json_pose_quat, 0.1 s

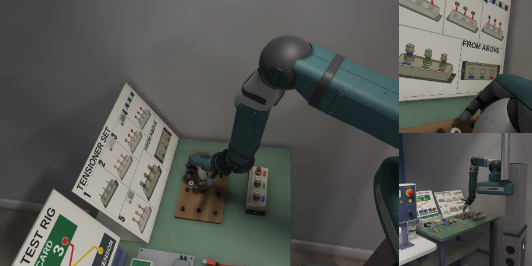R 546 -295 919, 33 12 -94, 56 -83 9, 16, tips 15 25 125, 15 68 125, 6 43 74. Camera 476 310 1824, 4 -66 -75, -100 1 -6
{"arm": {"position": [0.546, -0.295, 0.919], "rotation": [0.007, -0.939, -0.294, -0.176], "gripper": 0.016, "thumb": [0.015, 0.025, 0.125], "index": [0.015, 0.068, 0.125], "middle": [0.006, 0.043, 0.074]}}

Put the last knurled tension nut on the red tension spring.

{"arm": {"position": [0.552, -0.306, 0.904], "rotation": [0.009, -0.941, -0.289, -0.176], "thumb": [0.015, 0.025, 0.124], "index": [0.015, 0.069, 0.125], "middle": [0.006, 0.044, 0.074]}}
